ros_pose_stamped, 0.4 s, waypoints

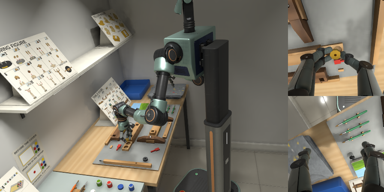R 433 -237 162, 0 0 -100, 0 100 0, 126, tips 0 -75 146, 12 74 147, -12 74 147. L 345 396 89, 0 0 -100, -15 99 0, 19, tips 0 19 145, 12 -17 146, -12 -17 146. Base. Camera -673 1231 992, 63 -66 -42, -76 -63 -15
right_pose: {position: {x: 0.4329, y: -0.2373, z: 0.1620}, orientation: {x: 0.000, y: -1.000, z: 0.001, w: 0.001}}
right_gripper: {position: 0.1261}
right_thumb: {thumb_x: 0.0000, thumb_y: -0.0749, thumb_z: 0.1456}
right_index: {index_x: 0.0115, index_y: 0.0736, index_z: 0.1467}
right_middle: {middle_x: -0.0115, middle_y: 0.0736, middle_z: 0.1467}
left_pose: {position: {x: 0.3452, y: 0.3955, z: 0.0889}, orientation: {x: -0.075, y: 0.997, z: 0.001, w: 0.001}}
left_gripper: {position: 0.0190}
left_thumb: {thumb_x: 0.0000, thumb_y: 0.0187, thumb_z: 0.1450}
left_index: {index_x: 0.0115, index_y: -0.0172, index_z: 0.1463}
left_middle: {middle_x: -0.0115, middle_y: -0.0174, middle_z: 0.1458}
base: {forward: 0.0000, left: 0.0000, turn_left: 0.000}

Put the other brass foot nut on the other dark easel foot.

right_pose: {position: {x: 0.4330, y: -0.2377, z: 0.1618}, orientation: {x: 0.000, y: -1.000, z: 0.001, w: 0.000}}
left_pose: {position: {x: 0.2962, y: 0.3065, z: 0.0964}, orientation: {x: -0.155, y: 0.988, z: 0.001, w: 0.001}}
left_gripper: {position: 0.0043}
left_thumb: {thumb_x: 0.0000, thumb_y: 0.0168, thumb_z: 0.1440}
left_index: {index_x: 0.0115, index_y: -0.0152, index_z: 0.1453}
left_middle: {middle_x: -0.0115, middle_y: -0.0154, middle_z: 0.1448}
base: {forward: 0.0001, left: -0.0005, turn_left: 0.000}
